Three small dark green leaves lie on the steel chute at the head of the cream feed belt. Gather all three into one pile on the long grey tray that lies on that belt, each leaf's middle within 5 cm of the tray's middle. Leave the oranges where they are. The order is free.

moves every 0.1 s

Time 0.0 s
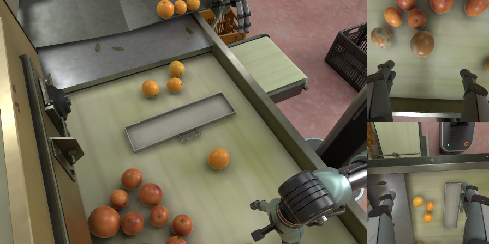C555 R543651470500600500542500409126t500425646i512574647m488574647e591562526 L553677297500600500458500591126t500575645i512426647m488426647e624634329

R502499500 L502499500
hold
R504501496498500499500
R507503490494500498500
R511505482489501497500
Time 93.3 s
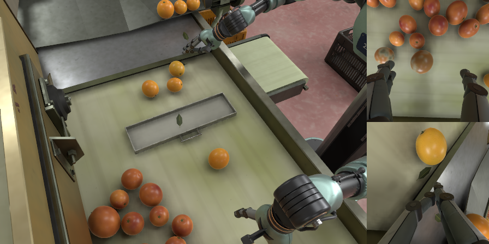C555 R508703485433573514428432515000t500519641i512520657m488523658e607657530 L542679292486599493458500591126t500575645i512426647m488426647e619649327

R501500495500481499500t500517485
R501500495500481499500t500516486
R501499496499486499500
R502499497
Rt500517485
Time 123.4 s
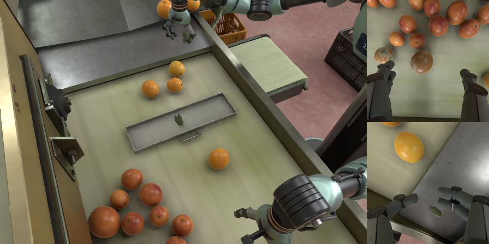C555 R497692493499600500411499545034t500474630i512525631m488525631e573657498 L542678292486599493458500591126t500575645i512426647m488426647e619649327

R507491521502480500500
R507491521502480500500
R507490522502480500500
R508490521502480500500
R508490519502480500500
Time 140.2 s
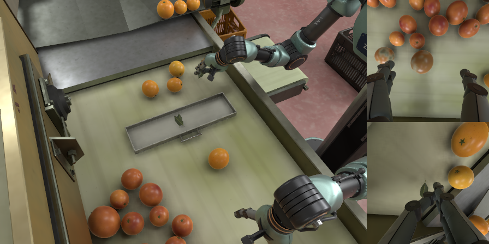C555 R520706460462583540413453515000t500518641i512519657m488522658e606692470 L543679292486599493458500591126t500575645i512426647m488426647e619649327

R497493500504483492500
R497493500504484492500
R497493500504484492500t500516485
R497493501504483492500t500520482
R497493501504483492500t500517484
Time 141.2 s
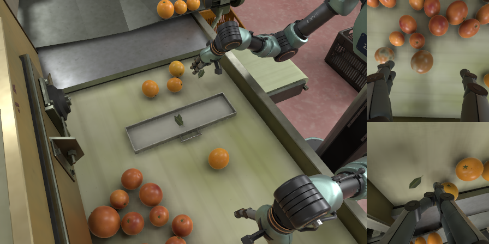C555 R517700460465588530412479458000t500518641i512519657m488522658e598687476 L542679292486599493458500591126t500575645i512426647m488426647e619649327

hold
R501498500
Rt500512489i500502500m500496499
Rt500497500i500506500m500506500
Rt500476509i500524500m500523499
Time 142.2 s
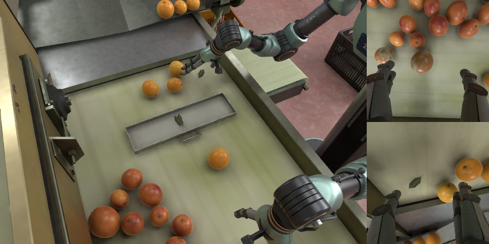C555 R517700460464589530412479458121t500430648i512572649m488564652e598687477 L542679292486599493458500591126t500575645i512426647m488426647e619649327

Rt500493497i500506497m500511495
R500498500t500501498i500498499m500505496
R497490498500499502500t500512500i500488500m500494497
R493483497500497503500t500513500
R492482497501492501500t500512500i500492499
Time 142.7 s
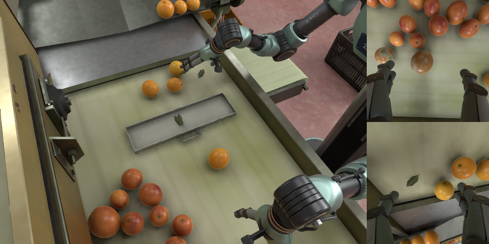C555 R515697459462588529413477456113t500434645i512565648m488563649e596687476 L542679292486599493458500591126t500575645i512426647m488426647e619649327

R494488499502487498500t500508500i500492499m500495498
R496495500504484495500t500506500i500491499m500492499
R498500501505483494500t500505500i500489499m500491499
R499503501505483493500t500506500i500489499m500490499
R500503502505483493500t500507500i500488498m500489500
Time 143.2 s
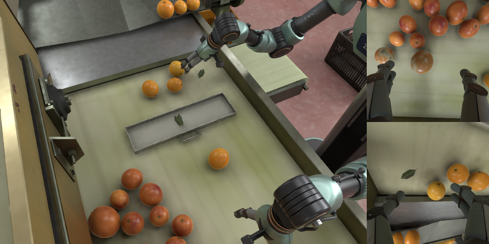C555 R512695459462589525427487433090t500445645i512551646m488553647e593684478 L542679292486599493458500591126t500575645i512426647m488426647e619649327

R501504501505483493500t500507500i500487492m500488496
R501505502504482493500t500507500i500486487m500488491
R501505502504482493500t500507499i500487487m500487486
R501505503504483493500t500508495i500489492m500488488
R502505502504483493500t500509491i500497496m500489492
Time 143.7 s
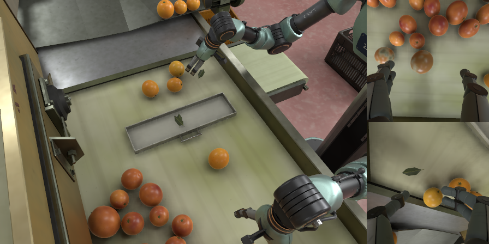C555 R512698460467592521451502413059t500456644i512530632m488533634e592683482 L542679292486599493458500591126t500575645i512426647m488426647e619649327

R502505502504483493500t500509489i500498499m500497497
R502505503504482492500t500511488i500496499m500497499
R502505503503482493500t500510492i500496500m500497500
R502505503503482493500t500508496
R503505503503482493500t500496504m500498499
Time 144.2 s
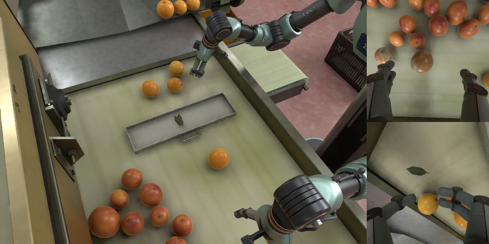C555 R513701461472594517478511403039t500470630i512526631m488526631e591682485 L542679292486599493458500591126t500575645i512426647m488426647e619649327

R503504503503482493500t500497503i500497499m500496499
R503504503502482494500t500503499i500499500m500499500
R503505503502482494500i500501500m500501500
R504505504502482494500i500501500
R504504503502482493500m500501500
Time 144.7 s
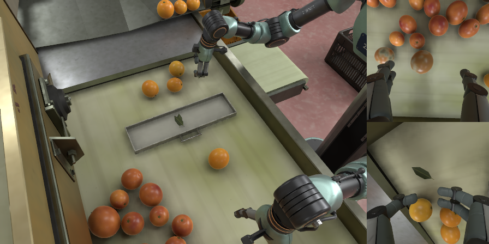C555 R514704462479597513515516402035t500473630i512525630m488525630e591680488 L542679292486599493458500591126t500575645i512426647m488426647e619649327

R503504504501482493500
R503504504501482494500
R504504504501481495500
R504503503500481494500
R504503504500482494500
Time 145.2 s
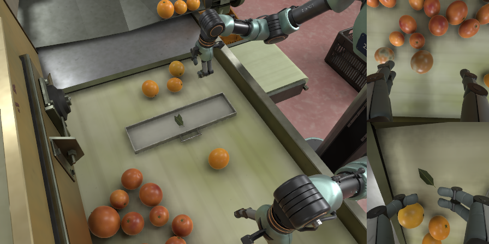C555 R516707464487599509548514413034t500474629i512525630m488525630e590678491 L542679292486599493458500591126t500575645i512426647m488426647e619649327

R504503504500482495500
R504503504500481495500
R504502504499481495500
R504502504499481495500
R505502504498481495500
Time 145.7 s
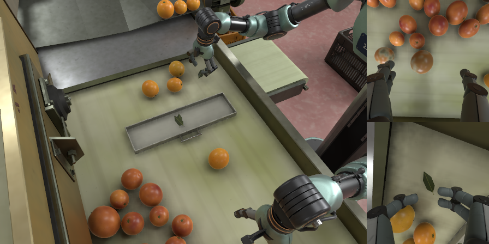C555 R517709466494600505574508434034t500474629i512525630m488525630e590677494 L542679292486599493458500591126t500575645i512426647m488426647e619649327

R505502504498481495500
R504501505498482496500
R504501504498483496500
R503500502499489498500
R502499501
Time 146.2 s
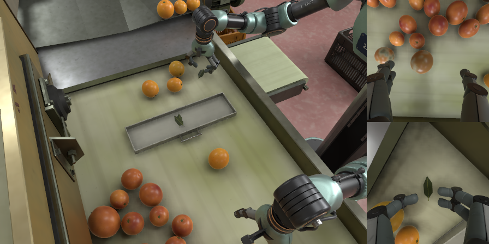C555 R519710468500600500591500458034t500474629i512525630m488525630e589675497 L542679292486599493458500591126t500575645i512426647m488426647e619649327

hold
hold
R501507500499502500500
R502515501499503500500
R502518501
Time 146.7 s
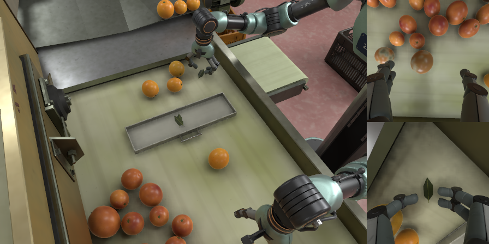C555 R519713468500600500590500457034t500474629i512525630m488525630e590676498 L542679292486599493458500591126t500575645i512426647m488426647e619649327

R501514500500501500500
R502510500
R502506500
R501502500
R501501500
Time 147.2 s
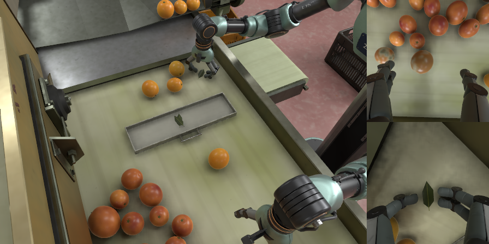C555 R519718468500600500590500456034t500474629i512525630m488525630e591677497 L543678292486599493458500591126t500575645i512426647m488426647e619649327

Rm500500501
hold
Ri500501501
R501502500t500499501
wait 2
R501503500
Ri500501502
Rt500504501i500497501m500496501
Ri500496501
Rt500505500i500495500m500495500
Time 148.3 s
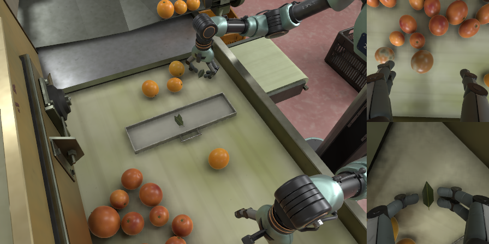C555 R519718468500600500590500456030t500476630i512523630m488523630e591677497 L543678292486599493458500591126t500575645i512426647m488426647e619649327

Ri500495500m500495500
Ri500495500m500495500
Rt500502501
Rt500503501i500496501m500496501
Ri500496501m500496501
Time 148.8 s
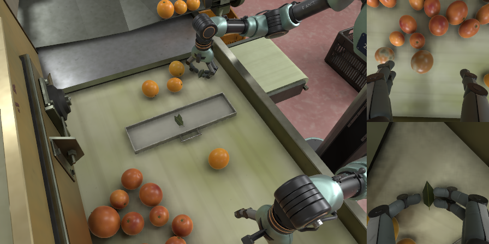C555 R519718468500600500590500456021t500479629i512517630m488517630e591677497 L543678292486599493458500591126t500575645i512426647m488426647e619649327

R502503500t500504500i500496500m500496500
Rt500504500i500495500m500495500
Rt500504500i500495500m500495500
Rt500500499i500499500m500499500
Rt500502499i500498499m500498499
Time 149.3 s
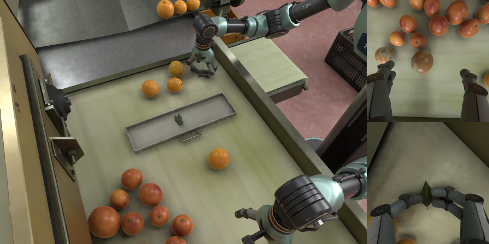C555 R519718468500600500590500456015t500482629i512514631m488514631e591677497 L543678292486599493458500591126t500575645i512426647m488426647e619649327

Rt500504497i500497498m500497498
R501503501t500505498
R501503501501500500500t500506498i500495498m500495498
Ri500496499m500496499
Ri500497500m500497500
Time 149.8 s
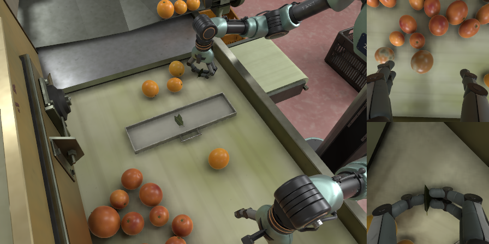C555 R519719468500600500590500457006t500487627i512510628m488510628e592677496 L543679292486599493458500591126t500575645i512426647m488426647e619649327

Rt500502500m500497501
R501499500t500502500i500498501
R501497501t500502500i500498501m500498501
R501495501t500503500i500497500m500498500
R501491501t500503500i500497500m500497500
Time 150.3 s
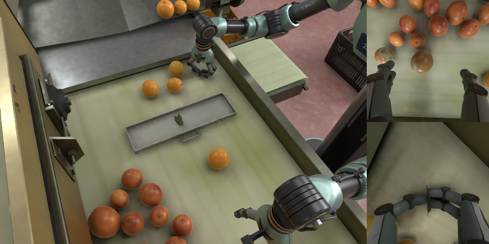C555 R519718468500600500590500456000t500490627i512507628m488507628e591677496 L542679292486599493458500591126t500575645i512426647m488426647e619649327

R501487499500500501500i500497500
R503481492500497504500t500503500i500497500m500497500
R504476483500494507500t500503499i500497499m500497499
R503477471499491508500t500504499i500497499m500496499
R500482462499490508500i500496499
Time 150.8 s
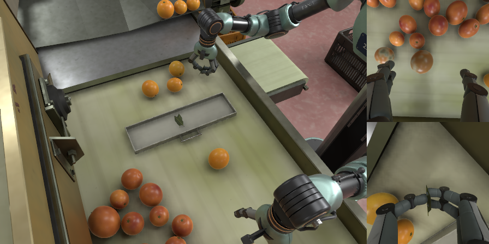C555 R519709462492600500593507463000t500491627i512505629m488505629e591678495 L543678292486599493458500591126t500575645i512426647m488426647e619649327

R497489455499490506500
R494494452499489505500t500504498i500496498m500496498
R492498451500489503500i500496498
R490499453500489502500
R487500456501490500500
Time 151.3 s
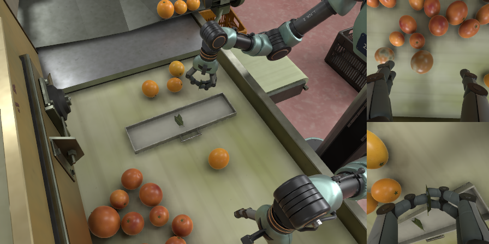C555 R515706438485599497597514481000t500492628i512505630m488505630e589683470 L542679292486599493458500591126t500575645i512426647m488426647e619649327

R485501459501490498500
R483502462501491497500
R480503463502492496500
R480503466502492495500
R480502466502492495500
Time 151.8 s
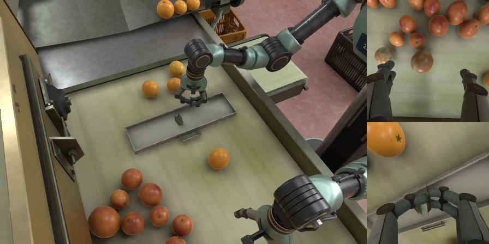C555 R506708418493600498600507497000t500492628i512505630m488505630e580673449 L542679292486599493458500591126t500575645i512426647m488426647e619649327

R481502470502493495500
R483502472502493496500
R488502479501495497500
hold
R500499499500499500500
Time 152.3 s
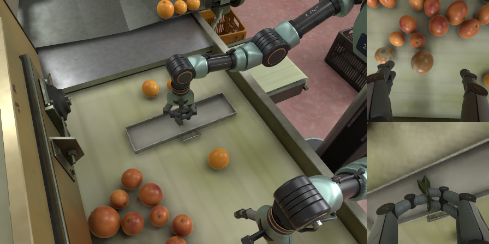C555 R498709406500600500600500507000t500492628i512505630m488505630e571657438 L542679291486599493458500591126t500575645i512426647m488426647e619649327

R502499501
hold
hold
hold
R496503501
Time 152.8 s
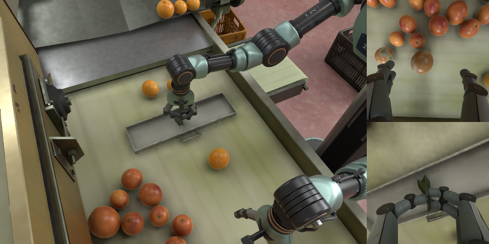C555 R498710406500600500600500508000t500492628i512505630m488505630e571657438 L542679292486599493458500591126t500575645i512426647m488426647e619649327

R491507500
R490509500
R492509499
R496507500
R500504501
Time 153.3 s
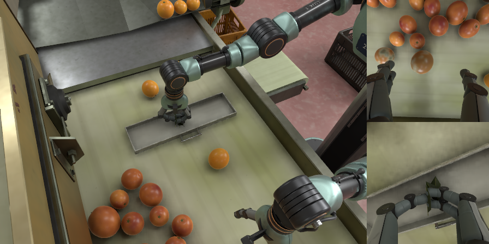C555 R493715405500600500600500508000t500492628i512505630m488505630e566646437 L542679291486599493458500591126t500575645i512426647m488426647e619649327

R504502502
R506500502i500497498m500497499
R508499501t500501500i500499500m500499500
R508499501t500499500i500501500m500501500
R508498501t500498500i500502500m500502500
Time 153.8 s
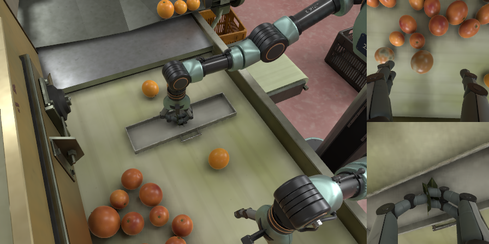C555 R495715406500600500600500508000t500490628i512506630m488506630e568651437 L543679292486599493458500591126t500575645i512426647m488426647e619649327

R508498502t500497500i500503500m500503500
R507499501t500496500i500504500m500504500
R506499501t500488501i500514500m500513500
R507498501t500485501i500518500m500517500
R507498502m500515500
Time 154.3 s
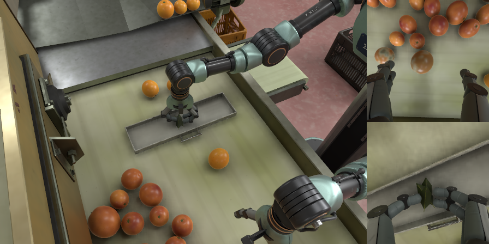C555 R497715406500600500600500508020t500480629i512517630m488517630e571656438 L542679292486599493458500591126t500575645i512426647m488426647e619649327

R507498501
R506497501
R506498501
R505498501
hold
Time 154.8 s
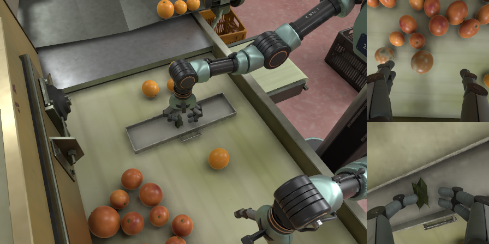C555 R500714406500600500600500508036t500473629i512526630m488526630e573660439 L542679292486599493458500591126t500575645i512426647m488426647e619649327

hold
hold
R502494501t500499500i500501500m500501500
R502488501t500497500i500503500m500503500
R501481501t500492503i500508503m500509503
R501475500
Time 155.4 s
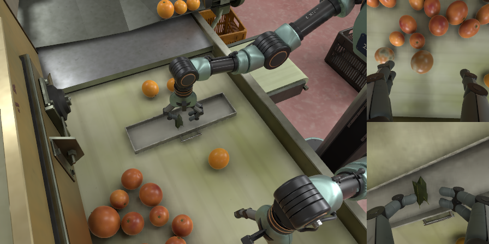C555 R500711406500600500600500508042t500470630i512529631m488529631e573660439 L542679292486599493458500591126t500575645i512426647m488426647e619649327

R501469498i500506503m500506503
R503467495
R504464489
R506463484
R508461480499500501500
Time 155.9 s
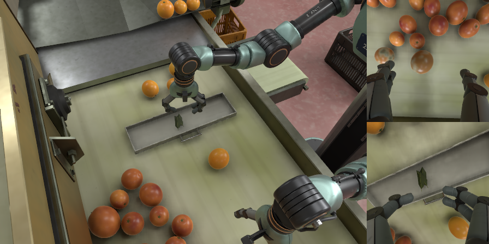C555 R501694402500600500600500508052t500465632i512534634m488535634e571655435 L542679292486599493458500591126t500575645i512426647m488426647e619649327

R509465481
R506477488
R503490496
R502499501
hold
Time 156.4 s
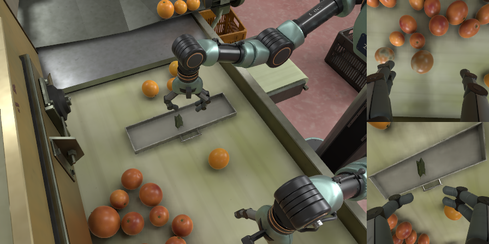C555 R503684396499600499600501508053t500465632i512534634m488535634e571651431 L543679292486599493458500591126t500575645i512426647m488426647e619649327

hold
hold
hold
hold
hold
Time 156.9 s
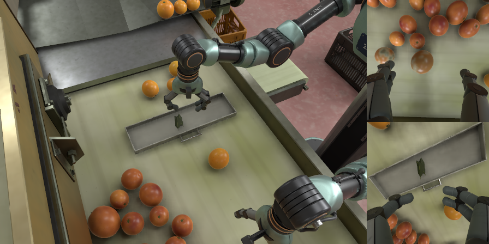C555 R503684396499600499600501508053t500465632i512534634m488535634e571651431 L543679292486599493458500591126t500575645i512426647m488426647e619649327

hold
hold
hold
hold
hold
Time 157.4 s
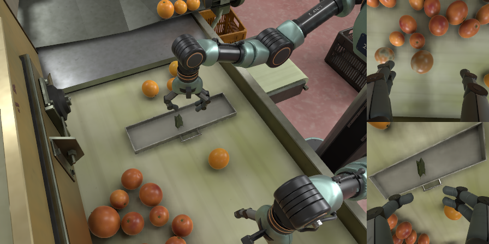C555 R503684396499600499600501508053t500465632i512534634m488535634e571651431 L542679292486599493458500591126t500575645i512426647m488426647e619649327

done
